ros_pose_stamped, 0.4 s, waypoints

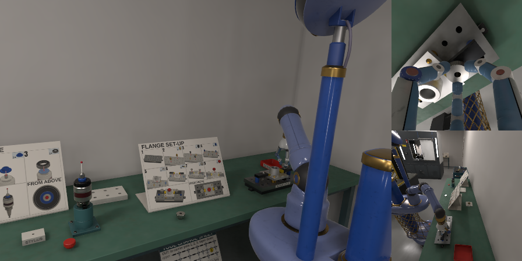R 512 -408 110, 0 0 -100, -95 -30 0, 28, tips 0 -20 146, 19 11 146, -20 13 145. Base. Camera -517 850 641, 82 -53 -23, -53 -85 5
pose: {position: {x: 0.5117, y: -0.4077, z: 0.1104}, orientation: {x: -0.808, y: 0.590, z: 0.001, w: 0.001}}
gripper: {position: 0.0276}
thumb: {thumb_x: 0.0000, thumb_y: -0.0198, thumb_z: 0.1455}
index: {index_x: 0.0192, index_y: 0.0107, index_z: 0.1455}
middle: {middle_x: -0.0198, middle_y: 0.0129, middle_z: 0.1452}
base: {forward: 0.0000, left: 0.0000, turn_left: 0.000}

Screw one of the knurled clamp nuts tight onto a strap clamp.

pose: {position: {x: 0.5104, y: -0.4087, z: 0.1080}, orientation: {x: -0.525, y: 0.851, z: 0.003, w: 0.007}}
gripper: {position: 0.0126}
thumb: {thumb_x: 0.0010, thumb_y: 0.0097, thumb_z: 0.1282}
index: {index_x: -0.0185, index_y: -0.0077, index_z: 0.1172}
middle: {middle_x: 0.0155, middle_y: -0.0115, middle_z: 0.1152}
